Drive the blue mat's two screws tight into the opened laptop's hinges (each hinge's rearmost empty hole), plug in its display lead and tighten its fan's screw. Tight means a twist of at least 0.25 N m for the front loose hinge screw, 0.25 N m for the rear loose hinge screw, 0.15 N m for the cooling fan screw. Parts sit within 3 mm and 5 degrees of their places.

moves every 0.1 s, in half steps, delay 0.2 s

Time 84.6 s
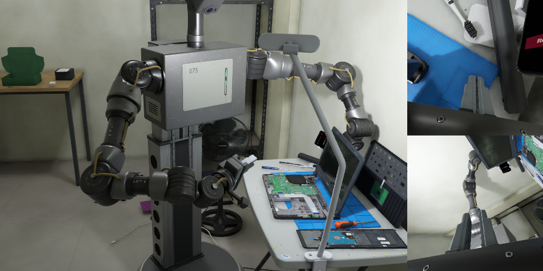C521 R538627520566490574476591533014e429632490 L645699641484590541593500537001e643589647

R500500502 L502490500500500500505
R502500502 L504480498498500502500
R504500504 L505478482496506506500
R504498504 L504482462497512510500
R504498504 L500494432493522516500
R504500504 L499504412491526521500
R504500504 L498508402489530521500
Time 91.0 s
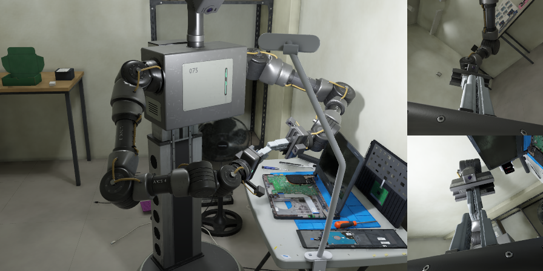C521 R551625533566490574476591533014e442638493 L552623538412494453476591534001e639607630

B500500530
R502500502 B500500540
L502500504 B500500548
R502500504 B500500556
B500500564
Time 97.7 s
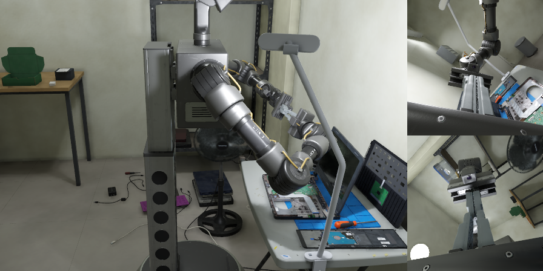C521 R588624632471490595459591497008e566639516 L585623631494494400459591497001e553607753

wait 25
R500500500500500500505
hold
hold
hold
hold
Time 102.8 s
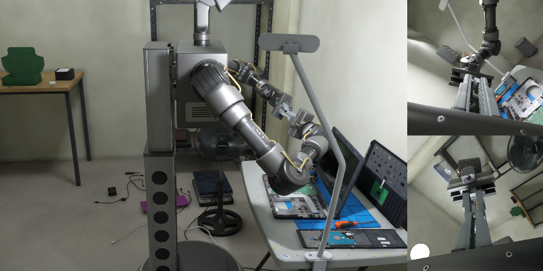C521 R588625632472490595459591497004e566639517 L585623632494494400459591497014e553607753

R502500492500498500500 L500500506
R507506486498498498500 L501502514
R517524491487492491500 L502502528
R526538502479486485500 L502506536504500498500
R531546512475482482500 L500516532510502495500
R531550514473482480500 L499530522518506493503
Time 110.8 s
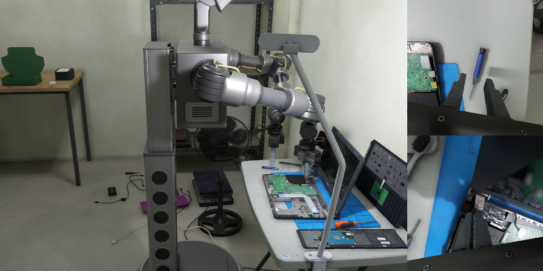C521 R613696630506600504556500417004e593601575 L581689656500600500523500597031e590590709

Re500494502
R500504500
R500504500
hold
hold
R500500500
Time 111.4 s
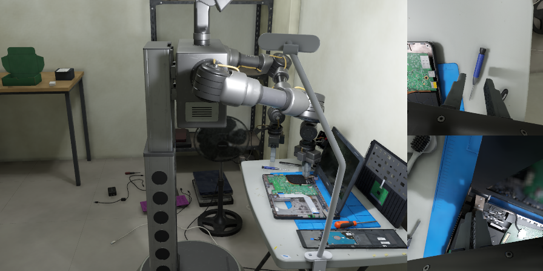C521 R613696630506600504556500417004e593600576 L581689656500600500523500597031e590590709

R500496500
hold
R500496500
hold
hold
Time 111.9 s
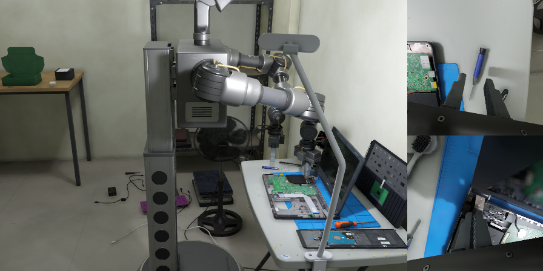C521 R613696631506600504556500417004e593600576 L581689656500600500523500597031e590590709

hold
hold
R500502500
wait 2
R500502500
R500504500
R500504500
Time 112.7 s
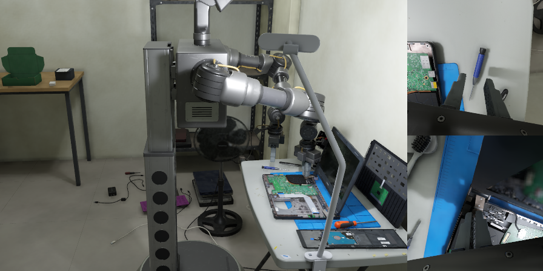C521 R614696630506600504556500417004e593600576 L581689656500600500523500597031e590590709

R500504500
hold
hold
R500500500
R500496500
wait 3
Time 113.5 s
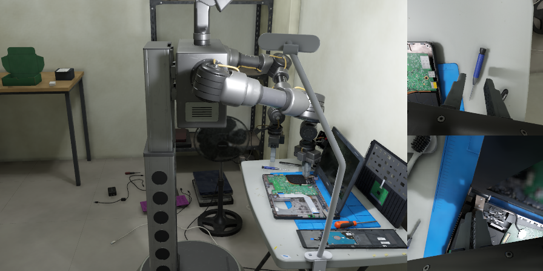C521 R614696631506600504556500417004e593600576 L581689656500600500523500597031e590590709

R498500498
hold
hold
R500502500
hold
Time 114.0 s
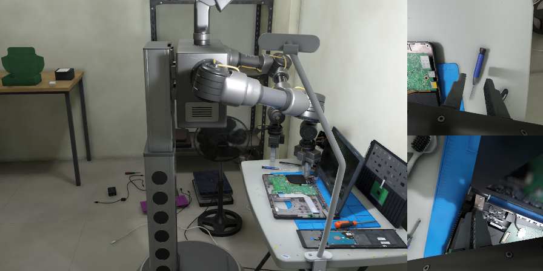C521 R613696630506600504556500417004e593600575 L581689656500600500523500597031e590590709

R498504500
hold
R498504500
hold
hold
hold
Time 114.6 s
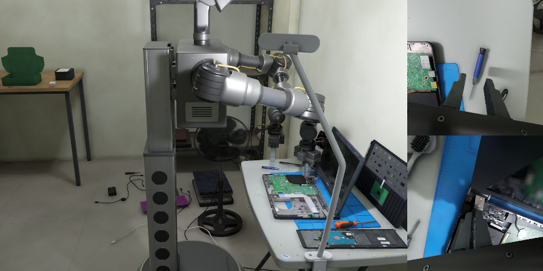C521 R613696630506600504556500417004e593600576 L581689656500600500523500597031e590590709

R498500500
R498496500
R498494500
hold
hold
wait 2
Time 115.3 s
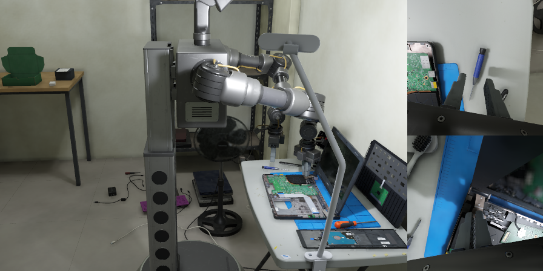C521 R613696630506600504556500417004e593600575 L581689656500600500523500597031e590590709

R502502500
hold
R500502500
R500502500
hold
R500504500
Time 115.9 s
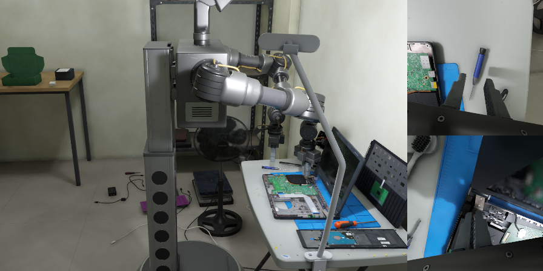C521 R613696630506600504556500417004e593600576 L581689656500600500523500597031e590590709

hold
R498504500
hold
hold
hold
R500500500500500500510
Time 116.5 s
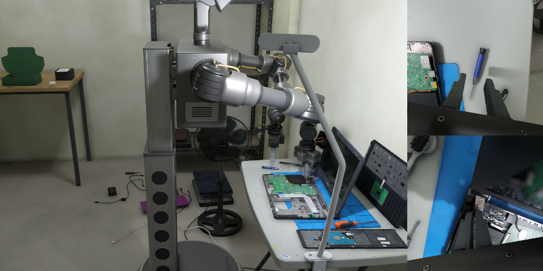C521 R613697630506600504556500417004e593601576 L581689656500600500523500597031e590590709

hold
hold
hold
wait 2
R500490498 L502508502
R498478498 L504518504
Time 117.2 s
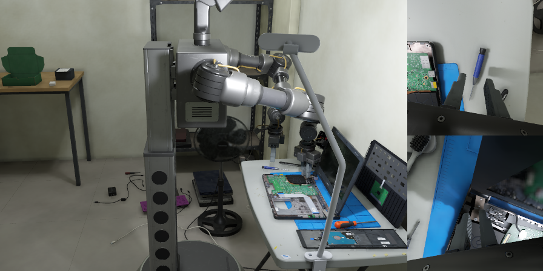C521 R613697630506600504556500417014e593601576 L581689656500600500523500597031e590590709

R498464496500498500500 L504526506
R496456494502496500503 L504530506
R495456482510490495500 L504532506
R492458470516482493506 L504532504
R488458469519476491500e520472405 L502528500
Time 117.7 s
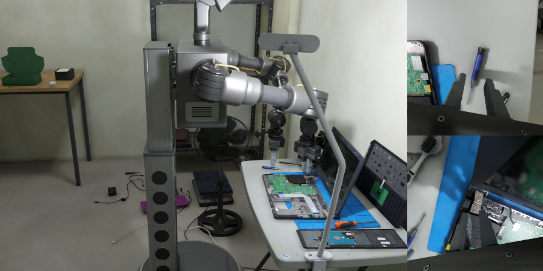C521 R613688629507600507559501419017e596596570 L582696657500600500524501597031e589595710

R485450479521472491503 L500524498e500512492
R480444493521470491500 L498518500
R478436505521472489503 L500512500
R477436509519472489500
R478436507519472489503 L500502500500500500469
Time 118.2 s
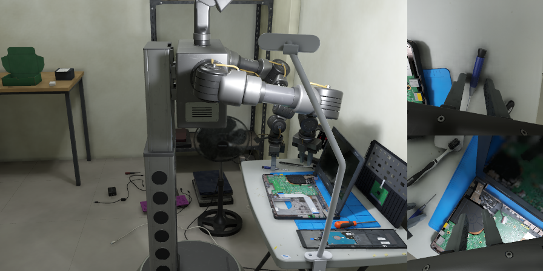C521 R608675625512596527577508436026e599589548 L582701657500600500523500597031e588598709

R478438503521470491500
R478440497521470491504
R480440497521472489500
R478438499521472489500
R476436503521472489500e489484447
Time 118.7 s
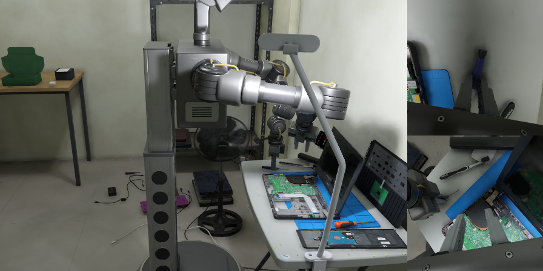C521 R603659625512588546591509459033e598584533 L582702657500600500523500597010e588598709

R476436505521470489500e489478451
R476436503521470489500e487484451
R476440501519472491500
R480450499516478493500 L500500500
R486464499512484495500
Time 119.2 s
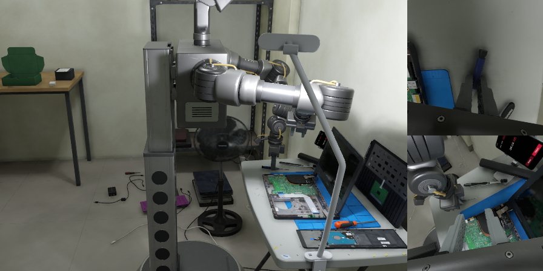C521 R597643626506577564599505485033e595580520 L582702657500600500523500597010e588599709

R492480500508490498500
hold
R500500500500500500500
hold
hold
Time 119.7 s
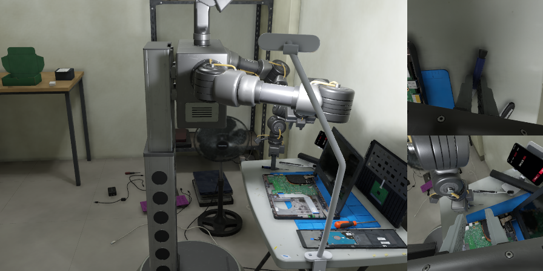C521 R595638626503573568600503493033e594580517 L582702657500600500523500597010e588599709

L500488500
L500474500
L502460496498492502500
R498500500 L502458492496484506500
L503460488493476510500
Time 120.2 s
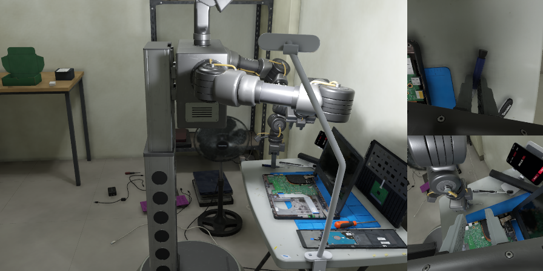C521 R595638626503573568600503492033e594580517 L582697657499600499522501598010e589596710

L505464488491470515500
L507468486489466517500
L507470484489466517500
L507470484489466517500
L507468484489466515500
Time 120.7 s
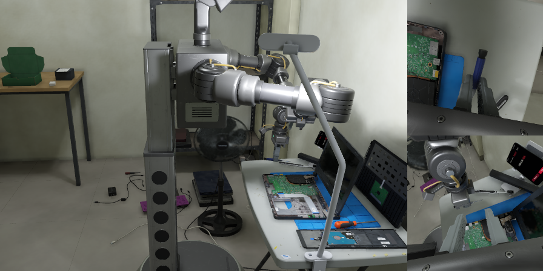C521 R595638626503573568600503492033e594580517 L584688654489599490495510599010e588591715

L507468484489466515500
L507468484489466515500
L509468483489466515500
L509468483487466515500
L507468484487466517500
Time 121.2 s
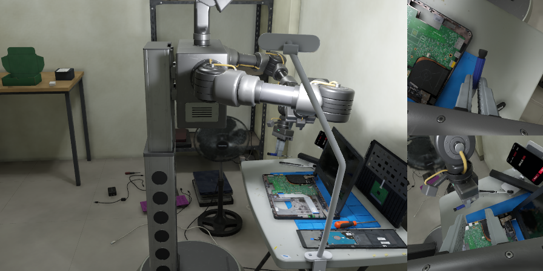C521 R595638626503573568600503492033e594580517 L586680650481595476465516592010e585590721

L507468484489466517500e489494523
L509466483489466517500
L509466483489466517500
L509468483489466517500
L509468483489466515500
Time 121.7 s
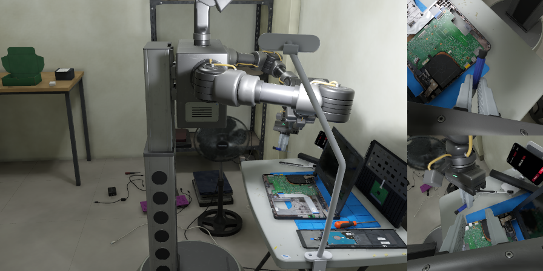C521 R595638626503573568600503492033e594580517 L588672645478589460436518575010e582589727

L511466483489466515500
L511466483487468517500
L511466483487468517500
L511468483489466517500
L511468483489466517500
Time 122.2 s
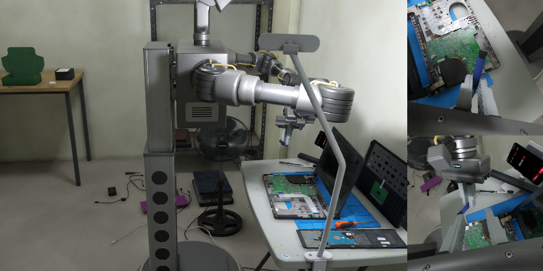C521 R595638626503573568600503492033e594580517 L591663641480581445415514552010e578591733

L511468485489466517500
L511466483489468517500
L511466485489468517500
L511468483489468517500
L511470485489470515500e487504515
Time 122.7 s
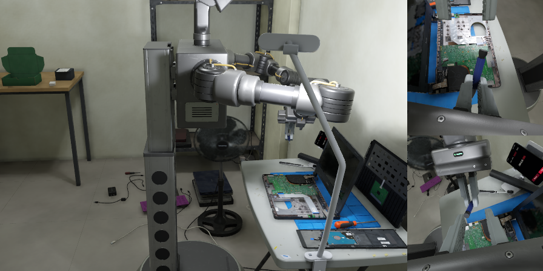C521 R595638626503573568600503492033e594580517 L594655637486573433403504523010e574593738

L509466479493478510500e496494506
L505466476496488504500
L498466470
L498470470
L499476476
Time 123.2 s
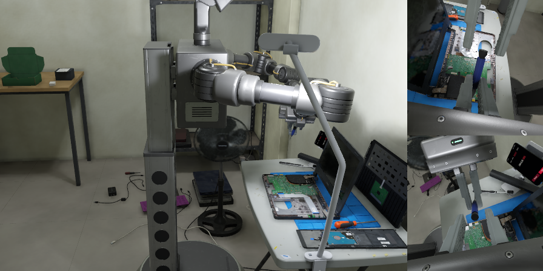C521 R595638626503573568600503492033e594580517 L595647632493568427400497507010e574592738

L499480482
hold
hold
hold
L500500500
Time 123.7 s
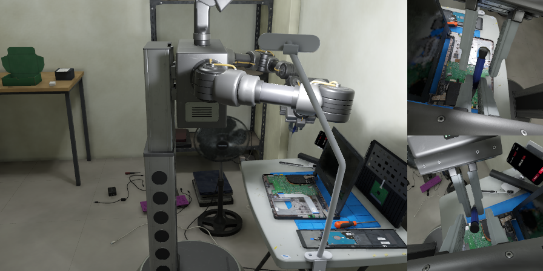C521 R595638626503573568600503492033e594580517 L595643628492568427400497508010e576590736

hold
R500500500500500500467
hold
hold
hold
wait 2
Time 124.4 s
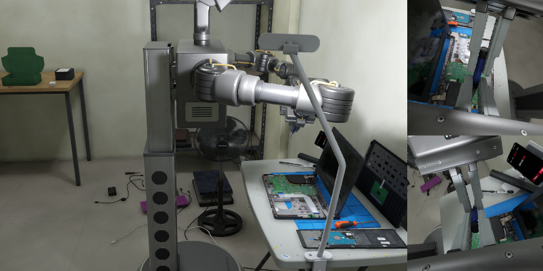C521 R595638626503573568600503493011e594580517 L595643628493568427400497507010e576590736

hold
hold
L498500500500500500523
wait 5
R502504498496502500500 L500494506
R506508498490504503500 L503486514
